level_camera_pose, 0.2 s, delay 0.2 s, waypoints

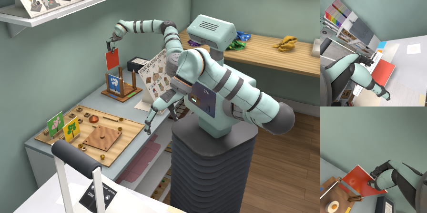R -306 757 1775, 0 100 1, -78 0 63, 0, tips 12 35 104, 20 45 105, 5 46 105. L 6 524 700, 0 100 0, 83 0 55, 81, tips 13 10 103, 18 -89 104, 3 -90 105. Base. Camera 1036, 0 55 83, 100 0 0
R423689694500600501422500563000t500500500i500500500m500500500 L501631425500600500583500555081t500500500i500500500m500500500 B500500500

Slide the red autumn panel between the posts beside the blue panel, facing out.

R424693694500600501423500563000t501510497i499494498m500495498
